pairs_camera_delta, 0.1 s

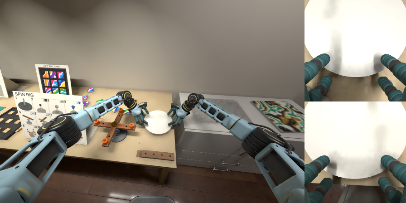R 132 124 698, -50 61 61, 5 -69 73, 71, tips 19 -43 131, 19 43 131, -19 43 132, -19 -43 131. L -51 116 705, 50 65 57, -6 68 -73, 70, tips 19 43 131, 19 -43 131, -19 -43 131, -19 43 131. Base. Head 0 43. Camera 616, 0 -73 -68

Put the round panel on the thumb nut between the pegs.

R: position x=-6 y=+9 z=+9 rotation rx=+0.3 ry=+0.2 rz=+0.0 grip=-1 thumb thumb_x=+0 thumb_y=+0 thumb_z=+0 index index_x=+0 index_y=+0 index_z=+0 middle middle_x=+0 middle_y=+0 middle_z=+0 ring ring_x=+0 ring_y=+0 ring_z=+0 | L: position x=+6 y=+10 z=+8 rotation rx=+0.2 ry=-0.1 rz=+0.0 grip=+1 thumb thumb_x=+0 thumb_y=+0 thumb_z=+0 index index_x=+0 index_y=+0 index_z=+0 middle middle_x=+0 middle_y=-1 middle_z=+0 ring ring_x=+0 ring_y=+1 ring_z=+0 | base forward=+0 left=+0 turn_left=+0.0
